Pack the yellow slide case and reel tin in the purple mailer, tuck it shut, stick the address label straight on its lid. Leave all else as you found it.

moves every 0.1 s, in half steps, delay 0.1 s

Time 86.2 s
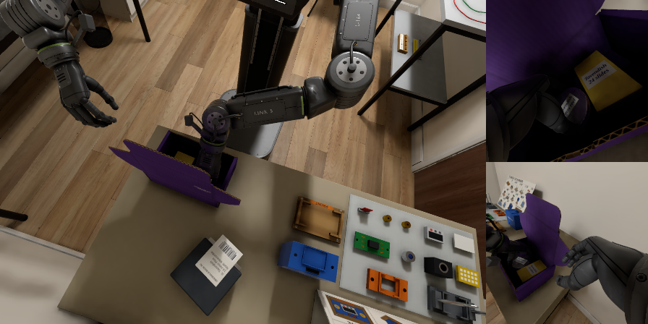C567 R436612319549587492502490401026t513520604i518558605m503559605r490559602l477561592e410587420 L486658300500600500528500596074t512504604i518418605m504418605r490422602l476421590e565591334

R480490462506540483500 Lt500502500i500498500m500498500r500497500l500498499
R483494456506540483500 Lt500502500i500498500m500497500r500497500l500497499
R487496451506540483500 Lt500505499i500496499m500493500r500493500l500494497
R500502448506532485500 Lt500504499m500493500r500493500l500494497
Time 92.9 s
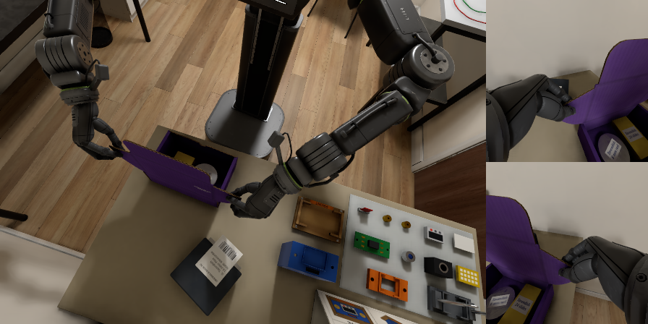C567 R441621301556579475460500409000t513534604i520544605m504545604r490544602l477542592e416588409 L505621275438576521533500594000t513467604i519457606m504457604r490457603l477460592e600582335

R512498521500542500500 L505500526500458500500
R516498520500546500500 L503500526502454500500
R518498518500546500500 L499498526500452500500r501506497
R522498518498548500500 L497498526500452502500
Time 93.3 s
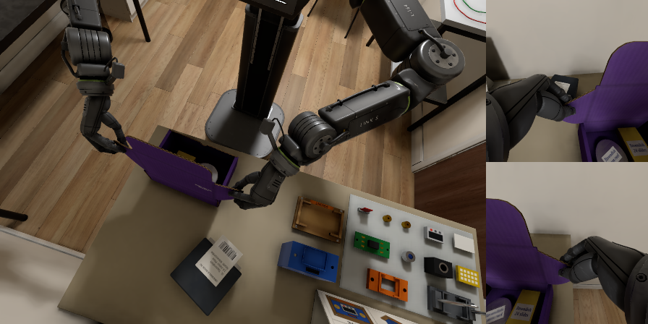C567 R442621304548579463438500421000t513534604i523542605m504545604r490545603l477542592e414588412 L506621279435576506509500600000t513467604i519457606m504456604r489456603l477460592e603581336

R524498518498546498500e510510485 L495498527500454502500
R526498515500546498500t504526487i494487493r501493497 L491500529500456502500e473512493
R528498513500536498500 L489498529500464500500
R529498511 L487498528500478500500
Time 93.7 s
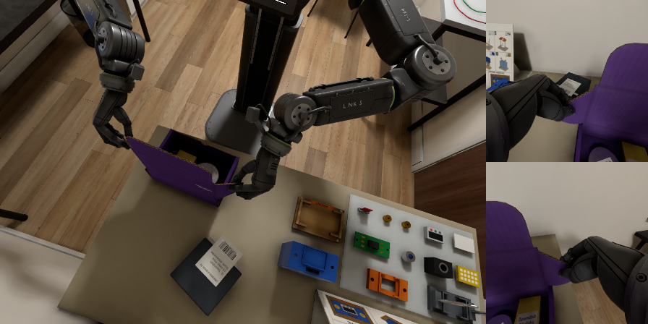C567 R445621306535579450418500442000t513534604i521543605m504545605r490546603l477542592e415589411 L506621282436575487480500598000t513467604i519457606m504456604r490457603l477460592e601584336

R527500509500508500500t506525488i500487494 L486500524i496519491m500505498
R523500506 L486500520
R521500506t503513495i502492497m500497499r500499500 L488500519t501486495i498510496m500502499r500501499
R521498510t499499500i500499500m500500501r500502501 L488498523t499500500i501501500m500499500r500498501
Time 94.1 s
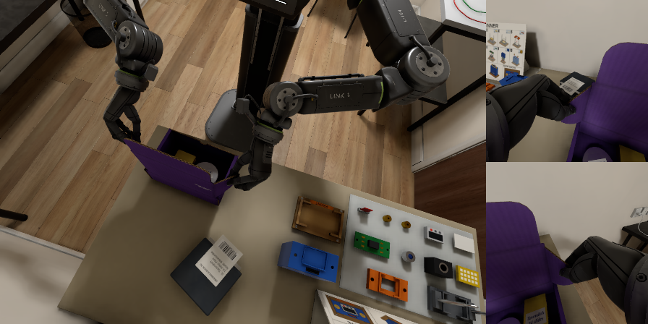C567 R449621308530579446413499450000t512535604i514545605m504544604r490541601l477542592e417590408 L504621286437575480470501595000t514466604i519455606m504457604r490460602l477460592e599585335

R526498513i500499500m500501500r500504501l500501500 L487496528t499501500i501500500m500498500r500497501l500499500
R531498511t499498500i500499499m500502500r500504501l500502500 L481496532t499501500i500501500m500498500r500496501l500498500
R537500508t499501499i500497499m500500499r500502500l500501500 L477498531m500499500r500498500l500499500
R539500504t499500499i500497498m500500499r500502500l500501500 L475500531t499500499i500502499m500499500r500498500l500498500
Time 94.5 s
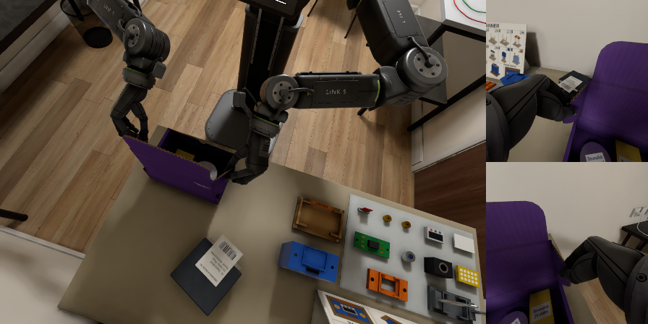C567 R452620309530579446413499451003t512532605i513549606m504546605r490544602l477543592e417591408 L503620290437575480470501595003t514469605i520452607m504456604r490458602l477459592e598585335

R537500504t498497499i500500498m501503499r500506500l500505500 L475500527t499503499i500498499m500495500r500495500l500496500
R536502502t498490499i501507498m500508499r500512500l500517500 L475500525t497509499i499497496m500488501r500491500l499485501
R528502503500490500500t497494500i504498498m500504500r499507500l500511500 L478500520500510500500t497502499i499498497m500494501r500493500l500491500
R519502504500476500500t497491499i504501497m500507500r499509500l500512500 L490500515500524500500t496506499i499497496m500491501r500492500l500488500e510492501
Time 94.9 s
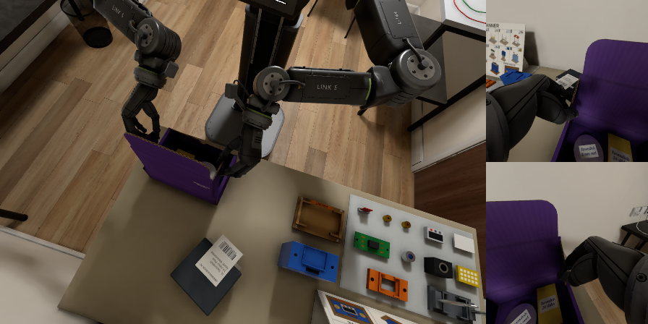C567 R458620310530579446413499451016t513527604i512557606m504553605r490550602l477549592e419592405 L499620294437575480470501595015t515475605i519443607m504451604r490453602l477454592e594586334

R501500508502466500500t498487499i504504498m500510500r500510500l500509500 L505500508502534500500t497510498i499494496m500490500r500491500l501491499
R479500514502462500500t500486500i504513498m500514500r500511501l500511500e470482539 L524500497502538500500t498518498i498489496m500484500r500487500l500485500
R464498516502460498500t502490501i504514500r500511500l501510499 L537498486500540500500t500513500i498488497
R453498513500460498500t502496501i505512500l500508499 L542498477500540500500t501506501i499491499m500493500r500489500l500491499
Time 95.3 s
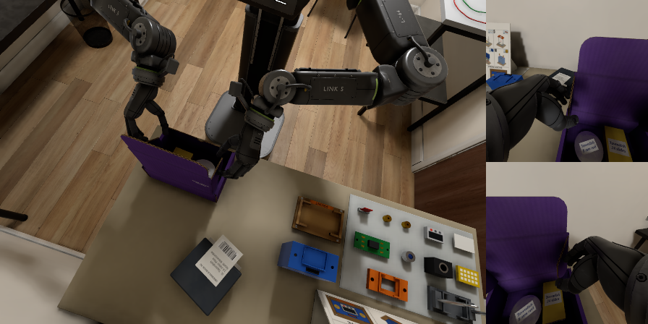C567 R459621311538579452422499437037t511513604i517562603m503564605r490562602l477563592e417591409 L499621295435576491486500599036t511485603i517435603m504438605r490441602l477440592e599585335

R450498505500462500500 L541500469500538500500i500495501l500494499
R450500499500462500500i500501501r500502500 L538500464500538500500t501498501i501502503
R445500494497464494500i497497502 L538496458500536502500i501504503
R441496492490466485500i497495502 L537494452501532506500
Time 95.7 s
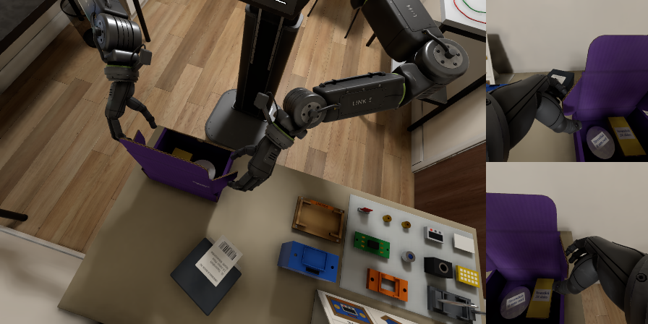C567 R451621312549579464440500420050t513509605i521574604m503569605r489569602l477571591e412587417 L506621291435576507511500599051t512491604i517426603m504431605r490431602l477429592e608581338

R432496487485472477500i498496501 L536492444501528510500i501503501
R431496477483474472500 L531494436504526514500
R443498476485480475500 L522496445503520512500
R468500485490488485500 L511498469501512508500
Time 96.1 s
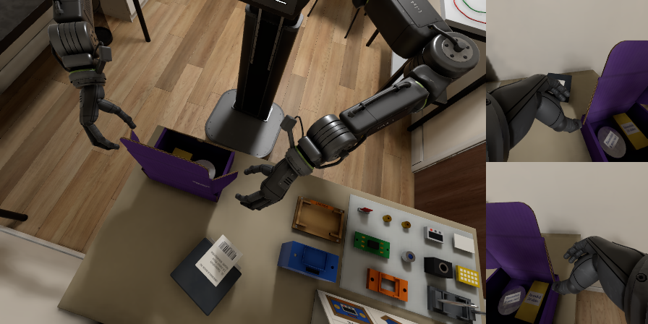C567 R440620310564570470457501410047t513509605i518569605m503569605r489569602l477571591e411588419 L512620281434572520529500596047t513490605i518431605m504431605r490431602l476429592e609579338

hold
R500496504498500498500
hold
hold
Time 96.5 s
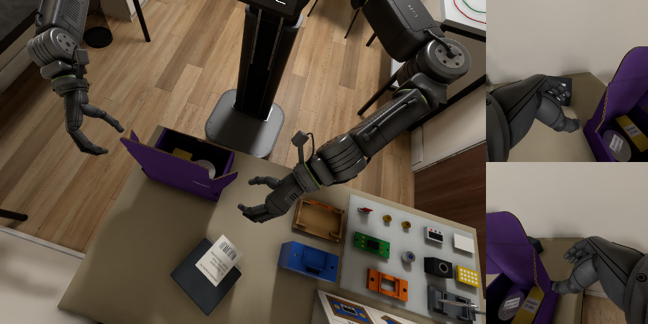C567 R436620308571564470461500408047t513509605i518569605m503569605r489569602l477571591e412591418 L513620277433570524534500594047t513490605i518431605m504431605r490431602l476429592e608581338

R494500503500496500500 L498500518500496500500
R488500503500490498500 L493498529500492502500e508478501
R498498496497488488500 L483496514501494506500
R514498484492490479500 L472496487503500508500
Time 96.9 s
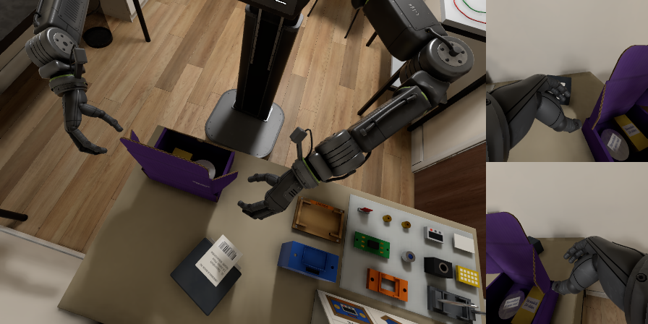C567 R435620308572564472463500407047t513509605i518569605m503569605r489569602l477571591e412592418 L513620279432570523532500595047t513490605i518431605m504431605r490431602l476429592e609580338

R531502472489494475500 L460500482503504510500
R539504468491498475500 L455502495503504510500
R542500477494500483500 L459500514
R540498494 L471496527500500504500
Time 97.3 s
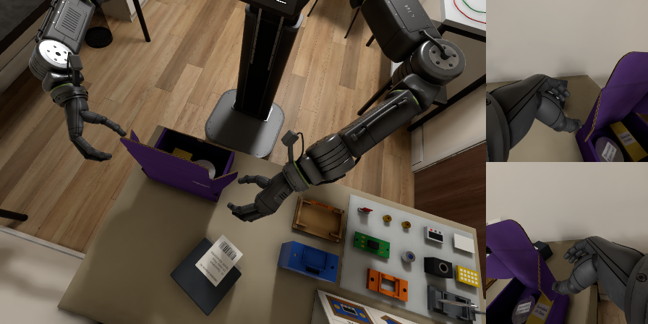C567 R439620303581552473468500405047t513509605i518569605m503569605r489569602l477571591e416597413 L506620277429566525533500594047t513490605i518431605m504431605r490431602l476429592e604582336

R534496500 L477494531
R528498501e501494494 L479496530e489482495
R524498497 L477498525
R522498496 L474500521
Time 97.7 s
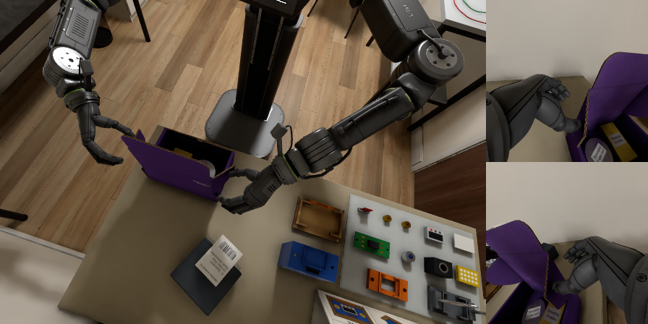C567 R445620302583548472468500405047t512509605i518569605m503569605r489569602l477571591e417598412 L502620282428564525533501594047t512490605i518431605m504431605r490431602l476429592e602580336

R519498494 L473500515
R519500494t501502500i500497500m500498500r500497500l500497500 L473498513t501498500i500503501m500503500r500503500l500503500
R520500496t501504500i500498500m500499500 L475498513t501496500m500501500
R520500498t501511499i500495500m500497500r500494500l500495500 L479498512t502488499i499506500m500503500r500505500l500505500
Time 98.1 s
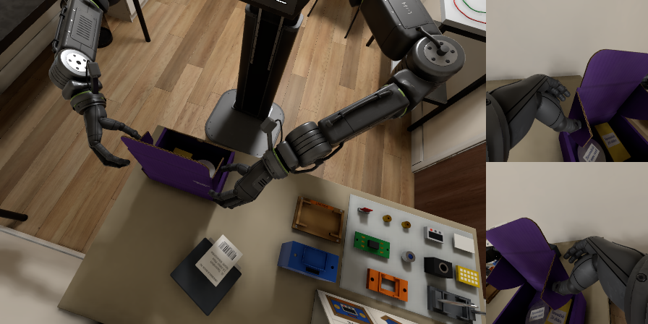C567 R449620301583548472468500405047t512509605i518569605m503569605r489569602l477571591e418597411 L497620284428564525533501594047t512490605i518431605m504431605r490431602l477429592e599578335

R520498498t501520497i500490499m500495499r500496500l500496500 L481498512t502479496i499510498m500505499
R518498498t501521496i500489498m500493499r500495500l500495500 L483500510t502478496i499511498m500507499r500506500l500506500
R516498496t502521494i500487497m500491498r500494500l500494500 L485500508t502479494i500512497m500508498r500506500l500506500
R515498494m500494499 L485498506t503483495i500511498m500506499
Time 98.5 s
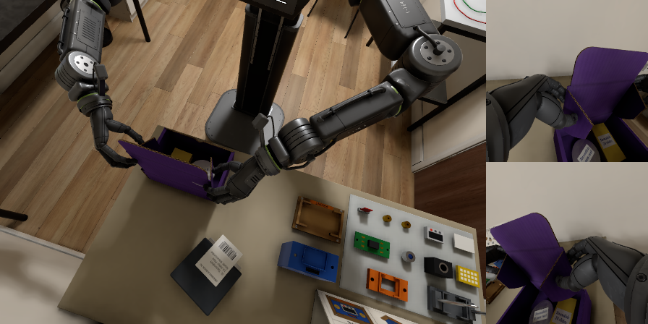C567 R452620300583549472468500405026t512523603i518561605m503564604r489564602l477565591e418597410 L493620286428564525533501594025t512475603i517439605m504437605r490436602l476435592e597578334

R517498492t502512496i499491498m500496499r500497500 L484498504t503485494i500513497m500508499r500504500l500503500
R515498490t501508497 L482498502t503488496i500512498r500506500l501506500
R513498491t502510497i499489498m500494500r500496500l500495500 L484498502i500512497m500506499r500506500l501506500
R511498491i500490498m500494500r500494500l500494500 L484498502t502489496i500511497m500505499r500506500l500506500
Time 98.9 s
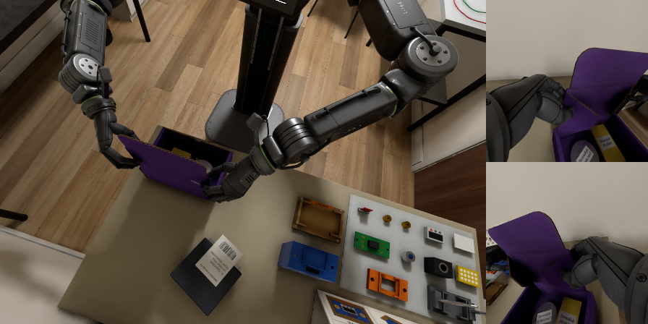C567 R454620298583548472468500405008t512535599i517554603m503558603r490559602l477561591e419597408 L491620286428564525533500594008t513465600i517446604m504445604r490442602l476440592e595578333

R509498493i500490498m500494500r500494500l500494500 L488498499t502487495i500512497m500505499r500505500l500505500
R509498493t502508497i500490497m500495499r500495500l500495500 L490498501500500500500
Rt502510497i500489497r500496500l500496500 L492498501t502488495m500503500r500503500l500503500
R508498497m500496499r500497500l500497500 Lt502488495i500510497m500503500r500503500l500503500
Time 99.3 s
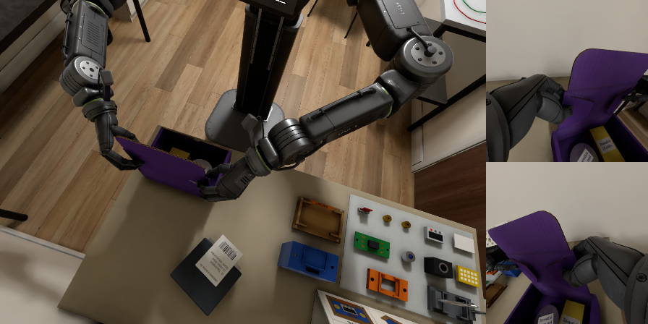C567 R455620297583548471467500405003t513536600i517551604m503552603r490553602l477554591e420597406 L489620285428564525533500594001t512463600i517450603m504449603r490449602l477447592e593578333

Rt502511496i500489496m500496499r500497500l500498500 Lm500504500
R510500499t502512496i500488496m500495499r500496498l500498500 Lt503487494i500511496r500504498l500502500
Rt503513495r500495498l500498500 Lt503486494m500504499r500504498l500502500
Lm500504499
L495500507t503485493r500502499
R508500501 Lt503488495i500509497m500503499
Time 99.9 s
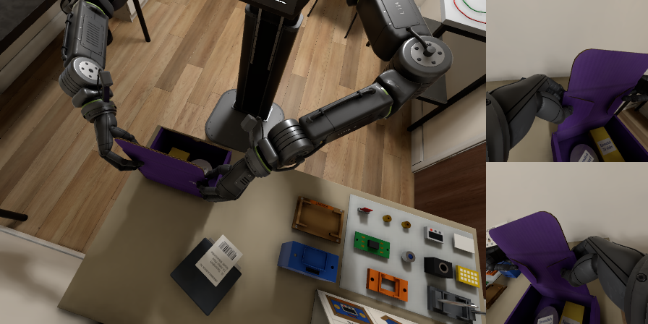C567 R454620296583548471467500406002t512536601i517550604m503550604r489550602l476550592e421597406 L489620285428565525532500595000t512463601i517451604m503451604r489451602l477452592e593578333

R504500504 L498500504500500500500t501496498i500503499m500501499r500501500
R498500504 L502500502t500501500i500499500m500499500r501500500l500499500
R498500504 L512500499t500501500r500499500l500498500
Rt502514494i500487495m501494497r501497499l500499500 L524496495l500499500
L533486490496498496500m500499500r500499500l500498500
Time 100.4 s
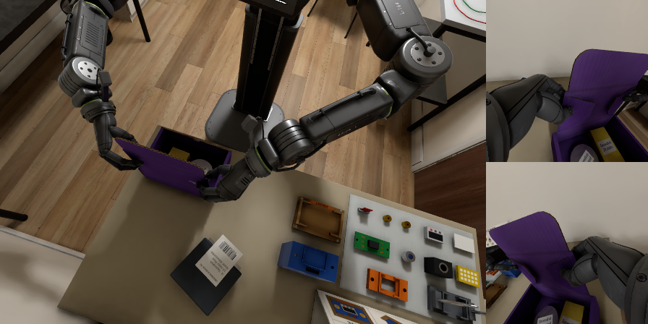C567 R454620296583548472468500405002t513536601i517550604m503550604r489550602l477550592e421598406 L489620284428564525532500595004t512466602i518449604m503449604r490450602l477451592e593578333

L537474488491498493500t500500499i500499499m500498499r500497500l500497500e518476502
Rt501512496i500489496m500495498l500499500 L527452489482498486500t500508501i500493500m500494500r500491500l499490500
Rt500507498i500491497m500496499r500498499 L508434497476498479500t500508502i500495501m500497501r500494500l500493500
Rt500509497 L471422509471498473500t501510502i500495501m500496501r500495500l500493500
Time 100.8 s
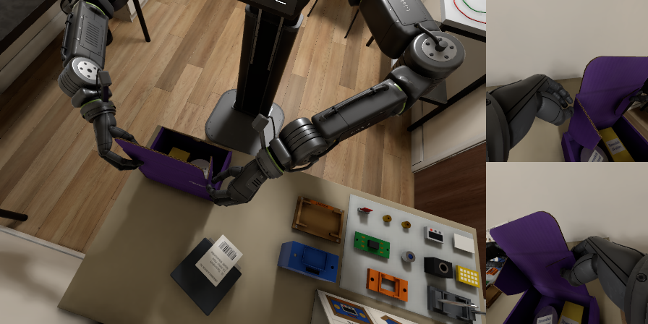C567 R454620296583548472468500405002t513535602i517549604m504550604r490549602l477549592e421598406 L495616282430568521532504595008t512467601i518447604m503447604r490447602l476447592e597574334

Rt501512495i499490496m500495498l501499500 L434424523471496471500t501505502i500499501m500501501r500501500l501500500
Rt500509496i500492497m500496498r500499500 L405444534469494471500t501500501i500499500m500499500r500502500
Ri500491497 L392468542467494469500t501492499i500503500m500502500r500505500l501505500
Rm500495498l500499500 L394488544467492471500t500497500i500503500m500504500e383472499
